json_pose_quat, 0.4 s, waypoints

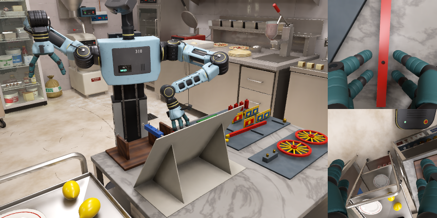R 263 -395 365, 0 0 -100, 0 100 0, 112, tips 19 -66 131, 19 66 131, -19 66 131, -19 -66 131. L 344 203 24, 24 31 -92, 79 -61 0, 30, tips 19 23 131, 19 -23 131, -19 -23 131, -19 23 131. Base. Camera 1523 -227 645, -90 25 -37, 28 96 -2
{"right": {"position": [0.263, -0.395, 0.365], "rotation": [0.001, 0.000, -1.000, -0.001], "gripper": 0.112, "thumb": [0.019, -0.066, 0.131], "index": [0.019, 0.066, 0.131], "middle": [-0.019, 0.066, 0.131], "ring": [-0.019, -0.066, 0.131]}, "left": {"position": [0.344, 0.203, 0.024], "rotation": [0.088, -0.881, -0.430, -0.176], "gripper": 0.030, "thumb": [0.019, 0.023, 0.131], "index": [0.019, -0.023, 0.131], "middle": [-0.019, -0.023, 0.131], "ring": [-0.019, 0.023, 0.131]}, "base": [0.000, 0.000, 0.000]}

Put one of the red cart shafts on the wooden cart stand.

{"right": {"rotation": [0.000, 0.001, -1.000, -0.001]}, "left": {"position": [0.366, 0.228, 0.065], "rotation": [0.047, -0.897, -0.428, -0.098]}, "base": [0.000, -0.001, -0.001]}
